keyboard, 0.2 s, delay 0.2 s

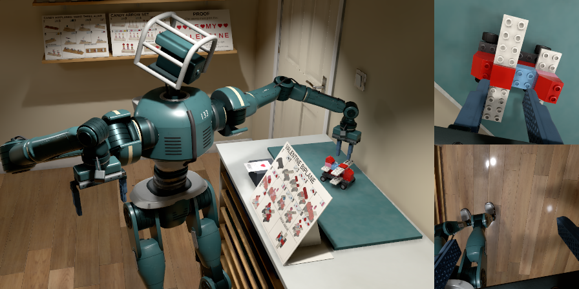R -295 719 1039, 0 100 0, -85 0 -52, 110. L 561 980 1805, -1 100 -2, -76 1 65, 39. Base. Camera 1136, 1 46 89, 100 -1 0

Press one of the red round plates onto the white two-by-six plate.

L> a32 f12 w24 x7
